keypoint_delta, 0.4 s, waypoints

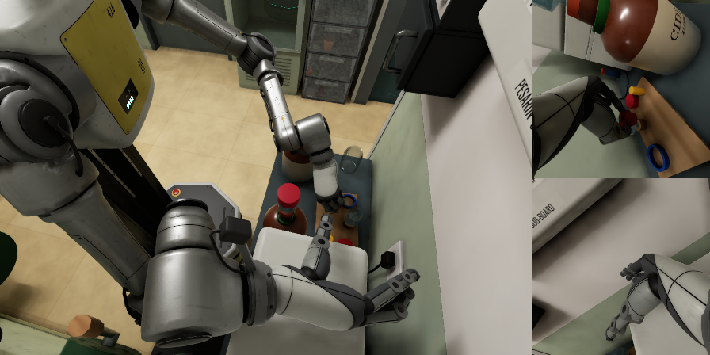R 126 346 105, 63 37 68, 73 3 -69, 104, tips 9 -10 133, 25 112 135, 7 113 135, -11 113 131. L 195 691 346, 54 84 -9, 16 0 99, 15, tips 15 -28 134, 19 -72 136, 7 -48 72, -11 -45 63. Base. Camera 1474, -1 85 53, 100 2 0

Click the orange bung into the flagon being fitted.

R500500500500500500500500500 L477424563496502468495502499t502474492i502527490m500499497r500498497 B500500500
